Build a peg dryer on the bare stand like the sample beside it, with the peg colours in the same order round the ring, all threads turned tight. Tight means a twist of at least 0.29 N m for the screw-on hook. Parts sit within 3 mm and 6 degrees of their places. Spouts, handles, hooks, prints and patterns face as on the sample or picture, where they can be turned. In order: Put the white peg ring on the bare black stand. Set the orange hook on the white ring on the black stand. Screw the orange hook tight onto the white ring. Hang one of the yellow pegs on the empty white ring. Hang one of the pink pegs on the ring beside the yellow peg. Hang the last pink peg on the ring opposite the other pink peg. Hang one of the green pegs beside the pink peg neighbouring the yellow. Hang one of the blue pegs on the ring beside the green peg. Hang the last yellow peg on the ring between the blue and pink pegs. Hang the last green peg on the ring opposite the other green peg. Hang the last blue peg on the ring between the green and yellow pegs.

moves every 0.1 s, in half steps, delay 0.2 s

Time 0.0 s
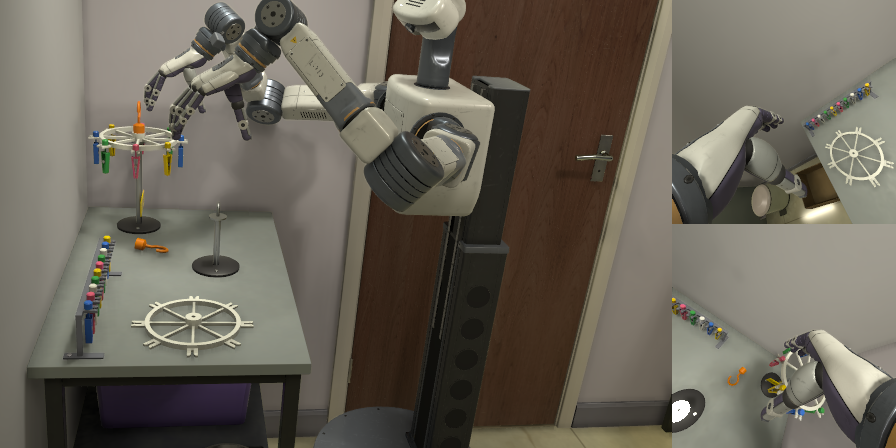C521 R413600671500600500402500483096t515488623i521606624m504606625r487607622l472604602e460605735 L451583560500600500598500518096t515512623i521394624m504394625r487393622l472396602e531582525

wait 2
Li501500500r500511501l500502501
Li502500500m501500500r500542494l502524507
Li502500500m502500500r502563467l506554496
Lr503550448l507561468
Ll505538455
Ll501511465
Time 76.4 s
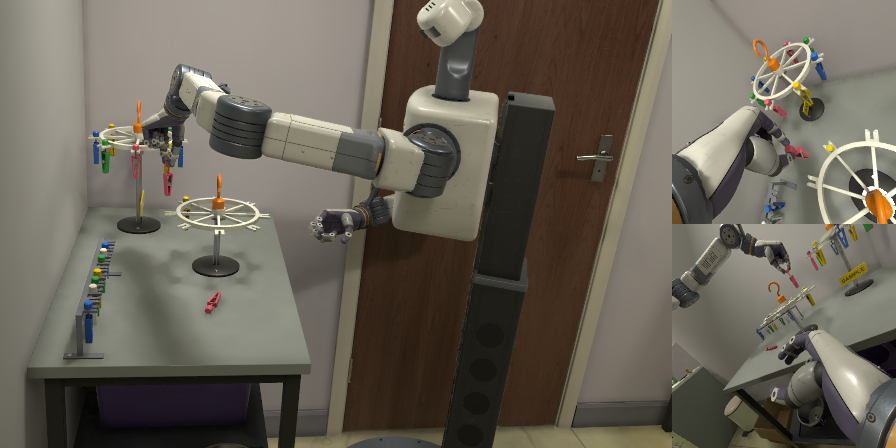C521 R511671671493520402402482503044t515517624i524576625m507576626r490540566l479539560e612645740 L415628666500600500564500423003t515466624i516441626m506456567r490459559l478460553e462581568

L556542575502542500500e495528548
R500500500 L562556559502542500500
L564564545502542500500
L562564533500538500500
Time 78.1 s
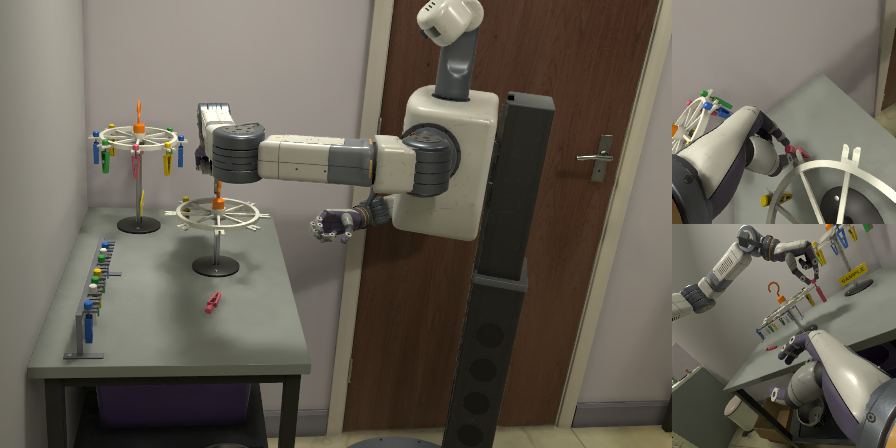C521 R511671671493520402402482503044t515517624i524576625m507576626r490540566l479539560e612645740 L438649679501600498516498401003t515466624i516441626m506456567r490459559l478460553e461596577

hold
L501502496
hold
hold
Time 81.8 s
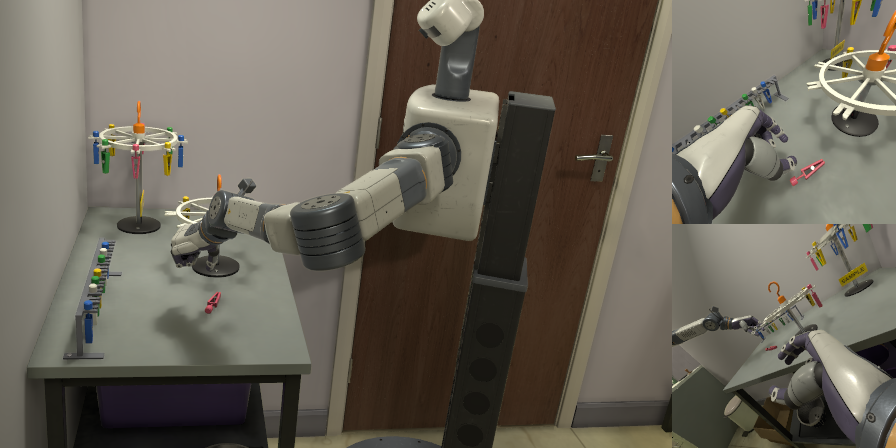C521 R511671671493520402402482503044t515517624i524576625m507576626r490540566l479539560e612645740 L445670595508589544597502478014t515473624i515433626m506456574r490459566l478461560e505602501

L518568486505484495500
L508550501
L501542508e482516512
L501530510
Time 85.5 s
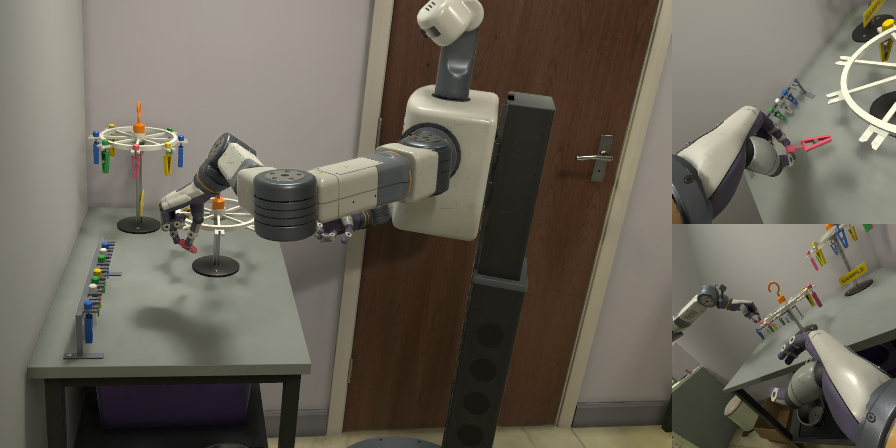C521 R511671671493520402402482503044t515517624i524576625m507576626r490540566l479539560e612645740 L432650599500600500598500479003t516468625i516442626m506456568r490459561l479460555e486597515

L512494556
L512492560
L511486554
L508480542
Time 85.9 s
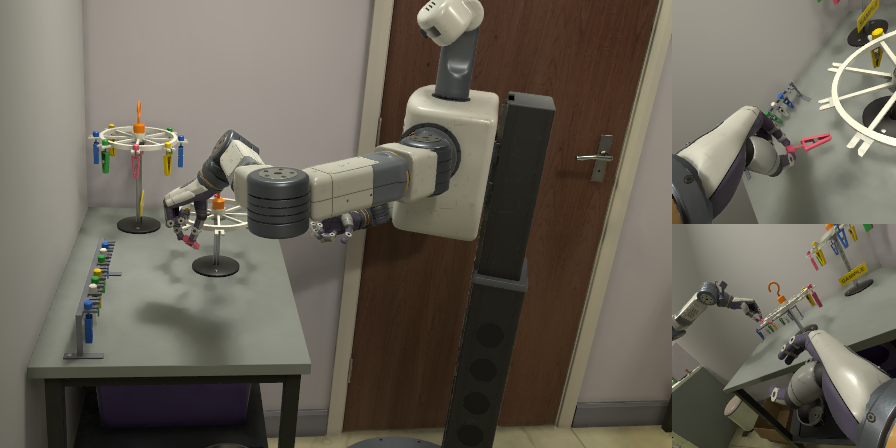C521 R511671671493520402402482503044t515517624i524576625m507576626r490540566l479539560e612645740 L434649608500600500598500479003t516468625i516442626m506456568r490459561l479460555e480597521

L508476531e481482524
L506478527e482484526
L506480527
L506482529
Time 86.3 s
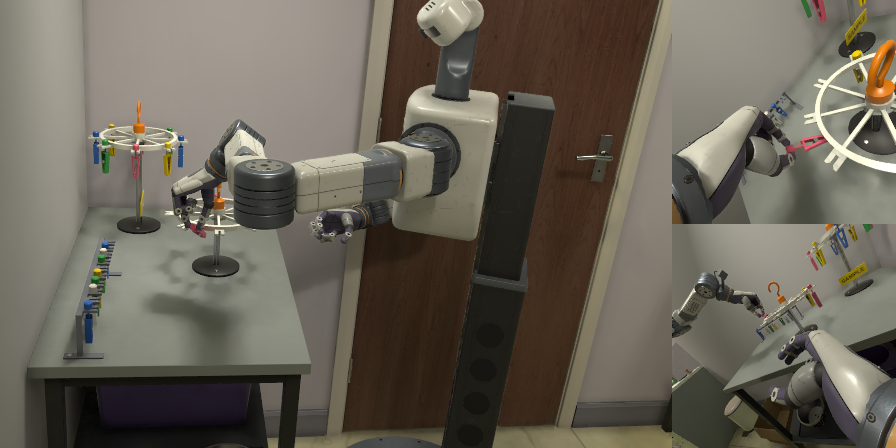C521 R511671671493520402402482503044t515517624i524576625m507576626r490540566l479539560e612645740 L435646614500600500598500479003t516468625i516442626m506456568r490459561l479460555e476595527

L506484531
L506488531
L507492533
L507496533
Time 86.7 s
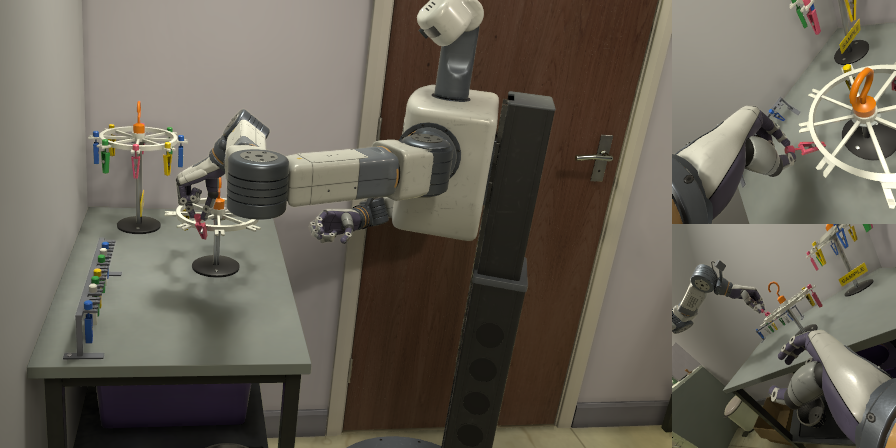C521 R511671671493520402402482503044t515517624i524576625m507576626r490540566l479539560e612645740 L436643620500600500598500479003t516467625i516442626m506456568r490459561l479460555e473594532

L508500531t499497499i500503499
L506504529
L503504519t498498501i499500502m500500506r500501505l500501504
hold
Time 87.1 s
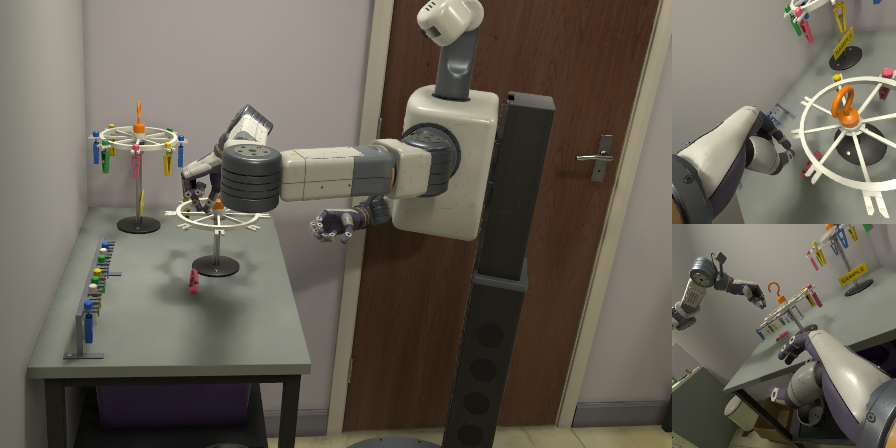C521 R511671671493520402402482503044t515517624i524576625m507576626r490540566l479539560e612645740 L438642626500600500598500479000t516462623i517448624m506456568r490459561l479460555e470594537

L500500500t499498501i500502500
Lt500495500
L500500500t501496499i501505499r499500500
Lt500496499i500501500m500500498r500500498l501500499
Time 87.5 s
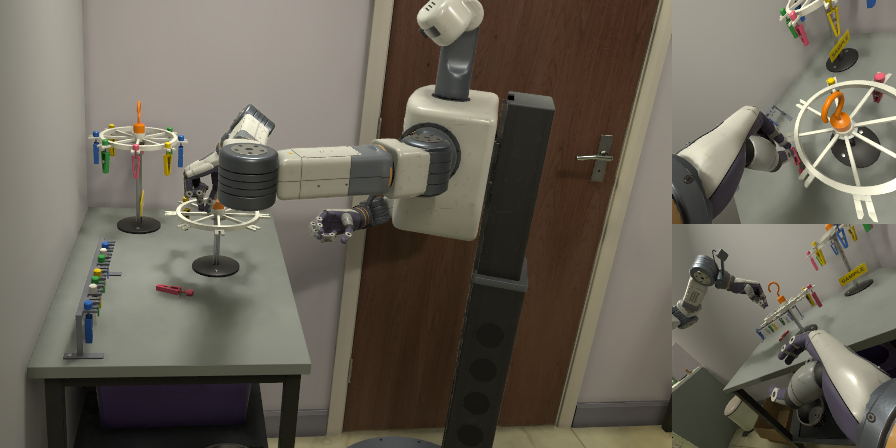C521 R511671671493520402402482503044t515517624i524576625m507576626r490540566l479539560e612645740 L438642627500600500598500479000t515461625i517449625m506456574r490460566l478461559e469594538

Lt500494498i500503499m500500499r500500499
Lt501493498i501505498m500500498r500500498l500500498
L499502494498504502500t501496499i501503499l500500499
L496506485495512505500t500505500i499494501m499500500r499500500l500500501
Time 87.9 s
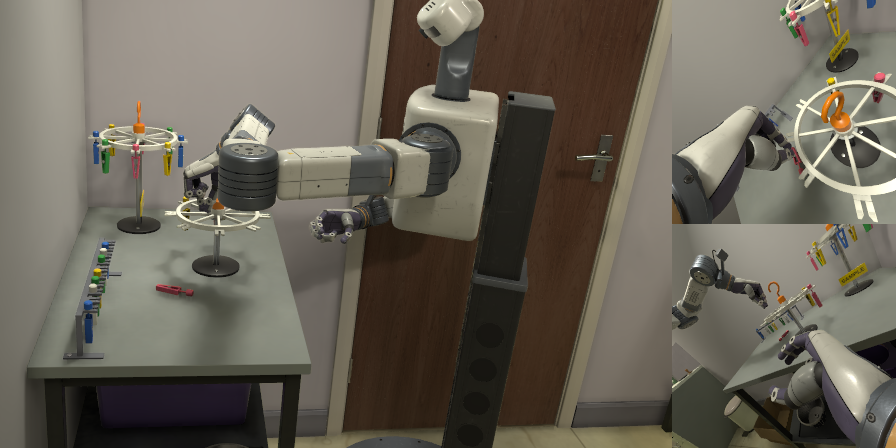C521 R511671671493520402402482503044t515517624i524576625m507576626r490540566l479539560e612645740 L438642628500600500598500479000t515460625i517449626m506456573r490460565l479461558e469594538

L493510477494520511500t500514500i498485500m500500502r500500502
L492512471492526513500t500516500i498483500l500500502
L491516464490530515500i499487499
L487518462490532517500
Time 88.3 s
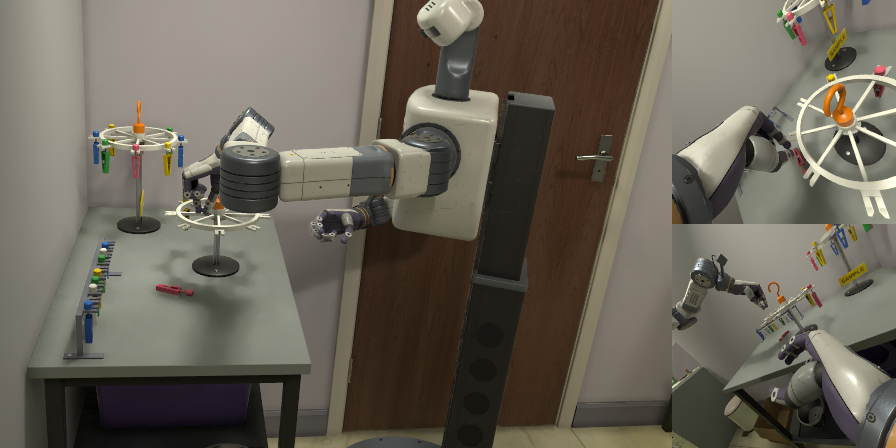C521 R511671671493520402402482503044t515517624i524576625m507576626r490540566l479539560e612645740 L437644625495600497595504470005t515468625i516440626m506456573r490460565l479461559e472595534

L487520462489534519500
L487522462489536519500
L489524464487536518500
L489526466487536518500
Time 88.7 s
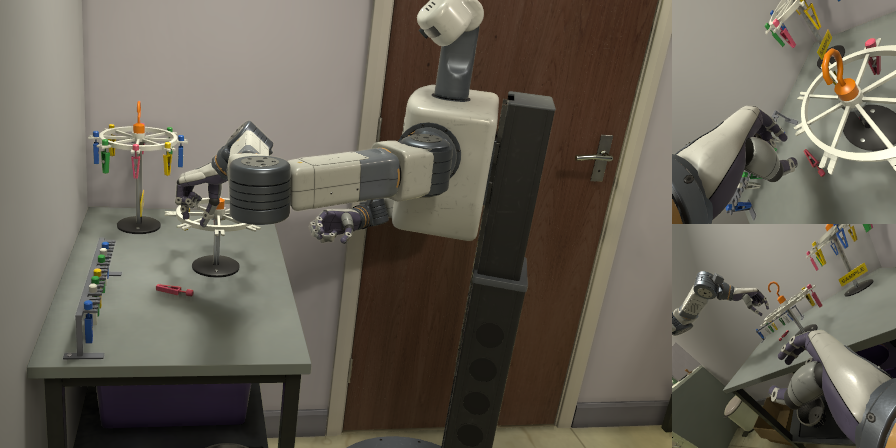C521 R511671671493520402402482503044t515517624i524576625m507576626r490540566l479539560e612645740 L434648616481598492584512447018t515476625i515430625m506456574r490460566l478461559e478597525

L488528468489536519500e534500462
L486528468489536519500
L488530470489536521500
L488534472489534519500
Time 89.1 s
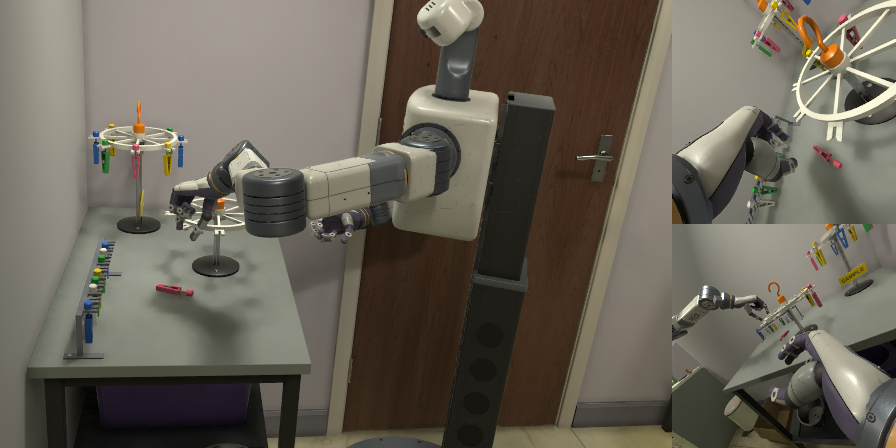C521 R511671671493520402402482503044t515517624i524576625m507576626r490540566l479539560e612645740 L431652611469595490569516430018t515476625i515430625m506456574r490460566l478461559e484597517

L489536476489534519500
L489536478487536518500
L490538482487536518500
L490538484489536519500
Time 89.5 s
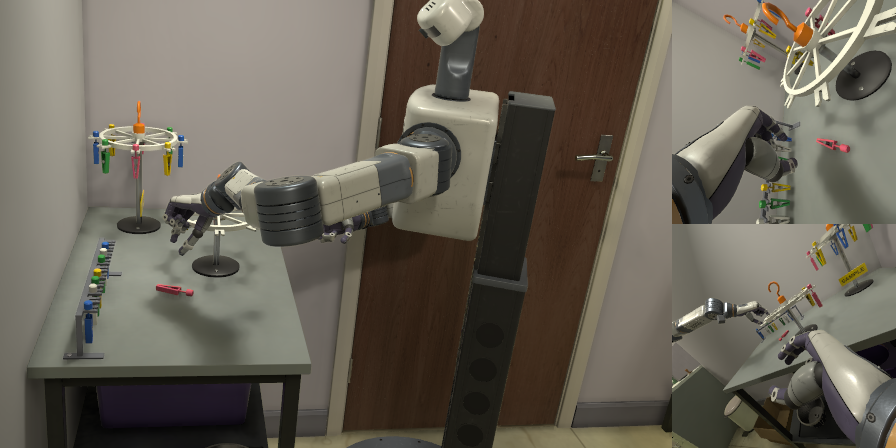C521 R511671671493520402402482503044t515517624i524576625m507576626r490540566l479539560e612645740 L428659605453588493546517413018t515476625i515430625m506456574r490460566l478461559e489599512

L493538489489536519500
L493538491489536519500
L495538495487536518500
L498538500487534518500
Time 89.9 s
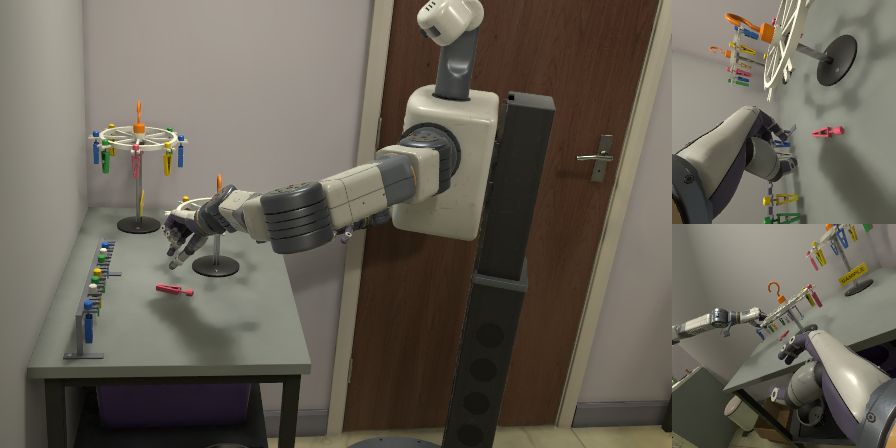C521 R511671671493520402402482503044t515517624i524576625m507576626r490540566l479539560e612645740 L426665603443582498525515404018t515476625i515430625m506456574r490460566l478461559e492600510

L499536506487536518500
L501538510489536519500
L500538514489534519500
L503540521490532517500
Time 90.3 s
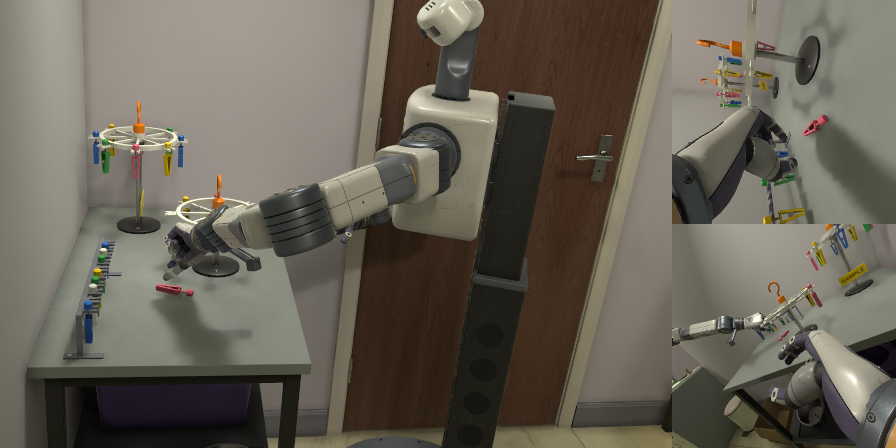C521 R511671671493520402402482503044t515517624i524576625m507576626r490540566l479539560e612645740 L425673604432573508497507400018t515476625i515430625m506456574r490460566l478461559e490601512

L506536531492524513500
L508532542495516507500
L509530540
L507528525
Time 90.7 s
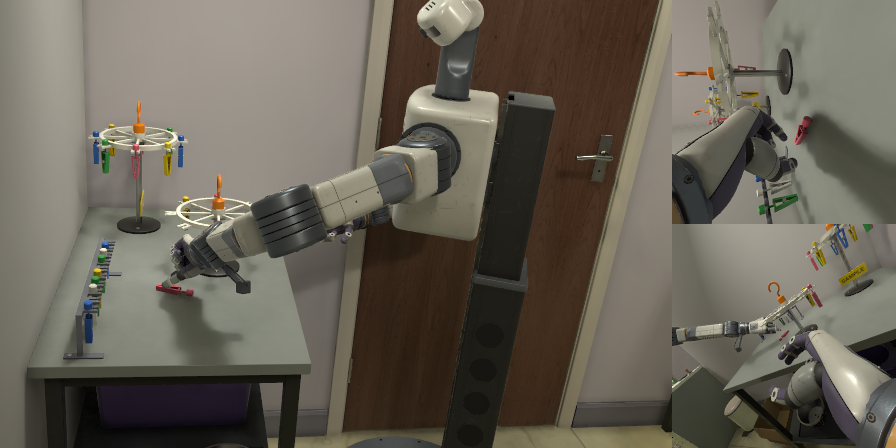C521 R511671671493520402402482503044t515517624i524576625m507576626r490540566l479539560e612645740 L426679609428568515480501402018t515476625i515430625m506456574r490460566l478461560e487605516

L503526510
L502524502
L500518500
hold
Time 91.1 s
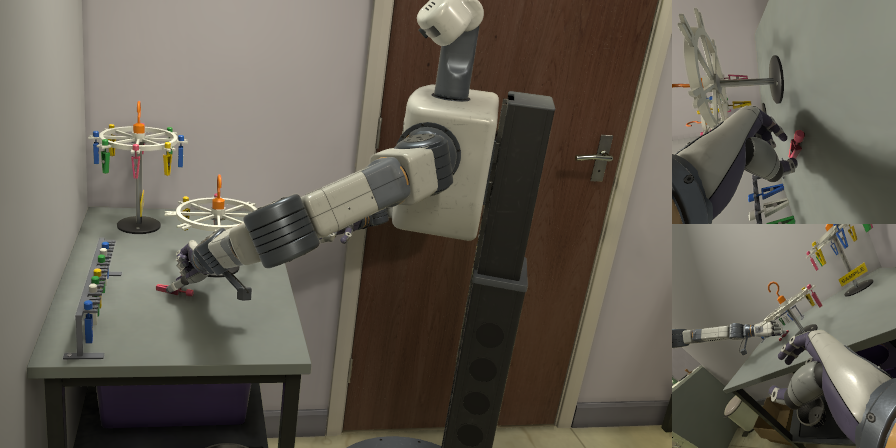C521 R511671671493520402402482503044t515517624i524576625m507576626r490540566l479539560e612645740 L427685613428568516479500402018t515476625i515430625m506456574r490460566l478461560e486610518

hold
L500500500
hold
Lt500494500i500504500
L500502500
Lt500494500i500504500
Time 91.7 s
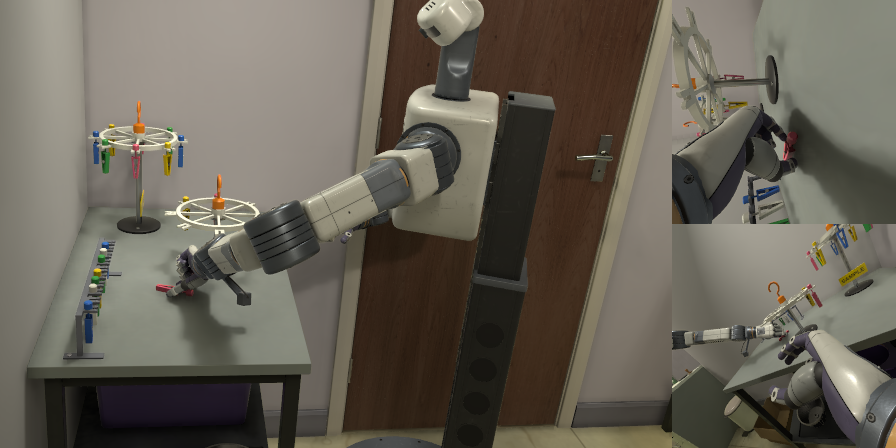C521 R511671671493520402402482503044t515517624i524576625m507576626r490540566l479539560e612645740 L427686613428568516479500402018t515476625i515430625m506456574r490460566l478461560e486611518

Lt500495500i500504500
Lt500495500i500504500
Lt500495500i500505500
Lt500497500i500503500
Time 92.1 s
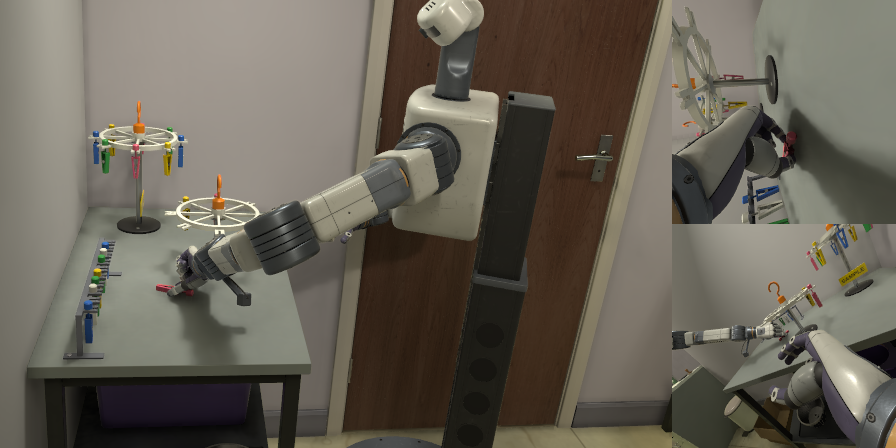C521 R511671671493520402402482503044t515517624i524576625m507576626r490540566l479539560e612645740 L427686613428568516479500402007t515468625i515436625m506456574r490460566l478461560e486612518

Lt501496499i501504499l501500499
Lt501494498i501506498m500500497r500500497l501500497
Lt501491498i501508498
L500498500m500500497r500500497l500500497
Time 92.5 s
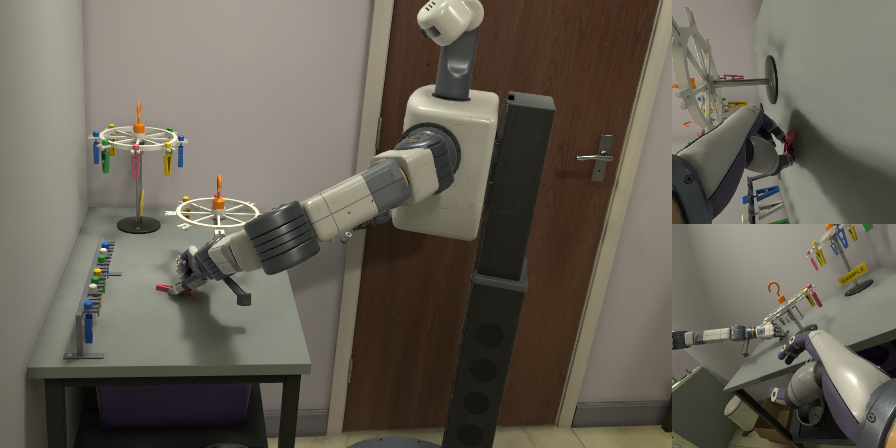C521 R511671671493520402402482503044t515517624i524576625m507576626r490540566l479539560e612645740 L427686613428568516479500402005t515467625i515437625m506456573r490460565l479461558e486612518

L499484494i501508498m500500497r500500497l500500498
L496468485m500500497l500500498
L494460469501494496500m500500497r500500497l501499498
L493462461501488490500t501491497i501509498m500500497
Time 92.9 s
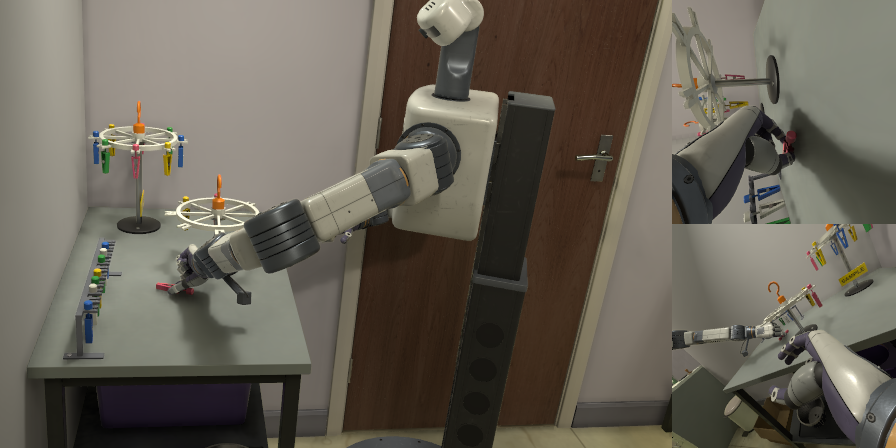C521 R511671671493520402402482503044t515517624i524576625m507576626r490540566l479539560e612645740 L427684612428568516479500402005t515466625i515437626m507456569r490460561l479461555e486609517

L495468465501478482500m500500497r500499498l500499498
L498474473501470476500m500500497
L500480484502466472500r500499498l500499499
L502482488502466472500l500499499e489464509
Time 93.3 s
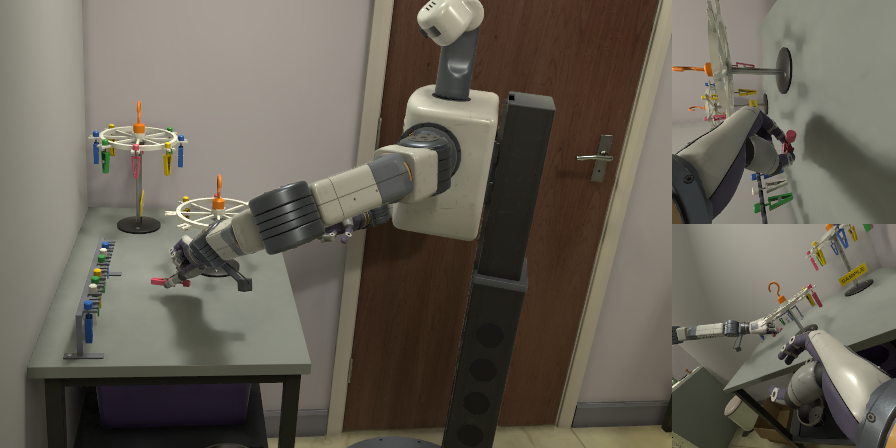C521 R511671671493520402402482503044t515517624i524576625m507576626r490540566l479539560e612645740 L426677605434574508491503400005t515466625i515437626m507456565r490459559l479460553e487600515

L503484492502466472500
L503484492504466472500i502510497m500499499r499499499
L507486495506464473500t501491497l500500499
L508484497506466473500
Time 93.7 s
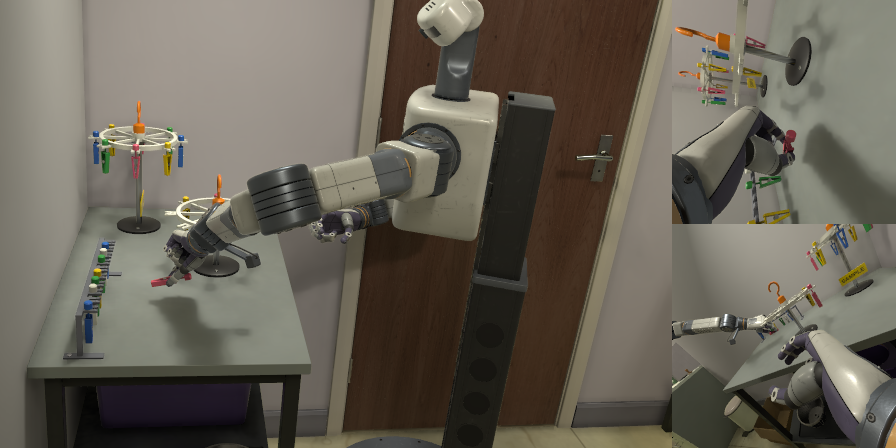C521 R511671671493520402402482503044t515517624i524576625m507576626r490540566l479539560e612645740 L427675603448586496515504401005t515466625i515437626m507456564r490458557l478459552e485594516

L510484499508466473500t501490497m500500499r500499499
L510484499510466475500
L514484502512466475500
L516484502514466476500
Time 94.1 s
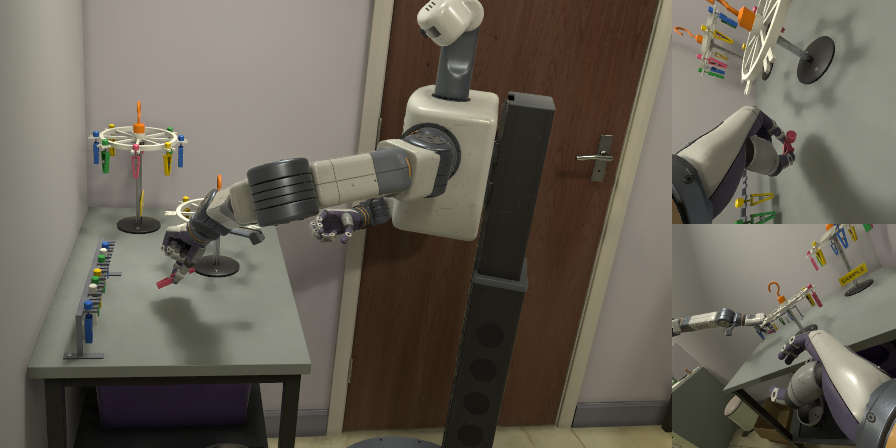C521 R511671671493520402402482503044t515517624i524576625m507576626r490540566l479539560e612645740 L430672602468594490541504409005t515467624i516438626m507455563r490457556l478459551e485592516

L516484504515466478500
L518484504517466478500
L521484507517466478500
L523484507519466478500
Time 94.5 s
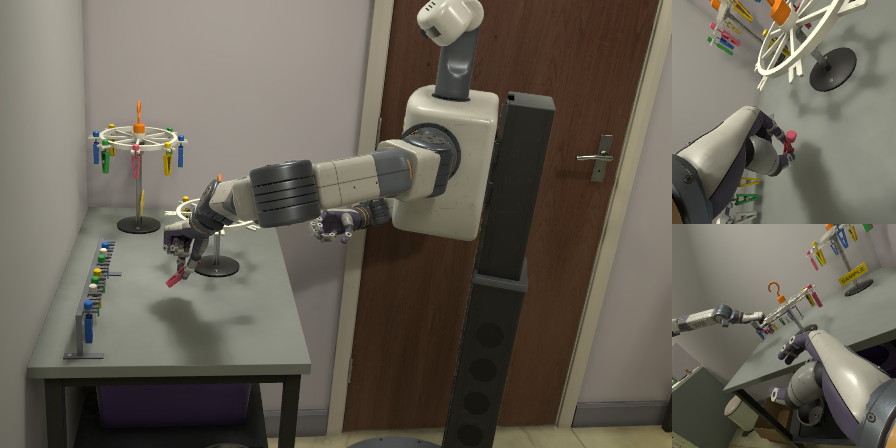C521 R511671671493520402402482503044t515517624i524576625m507576626r490540566l479539560e612645740 L433669603483598494558506419005t515467624i516438626m507455563r490457556l478459551e486593515

L521486507519466480500
L521486507521466481500
L521486509523466483500e509504493
L521488509523466483500
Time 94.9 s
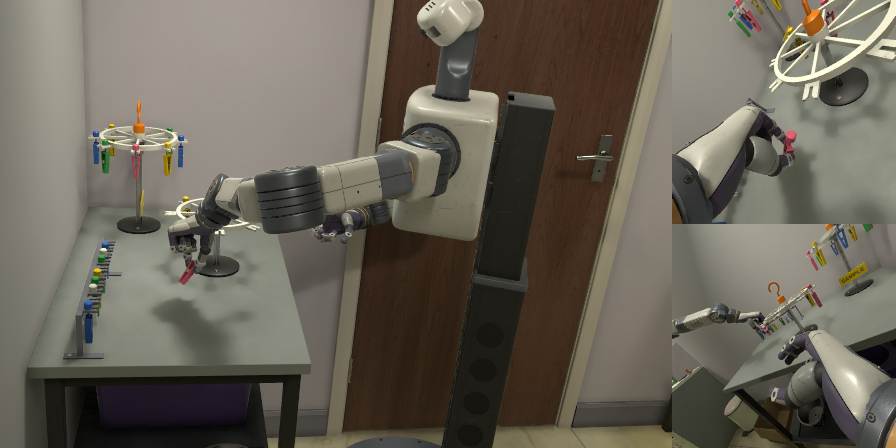C521 R511671671493520402402482503044t515517624i524576625m507576626r490540566l479539560e612645740 L439666605498600507578506438005t515467624i516438626m507455563r490457556l478459551e488594513

L519488511524466485500
L519490511524466485500
L517492510524466487500
L515492510526466489500
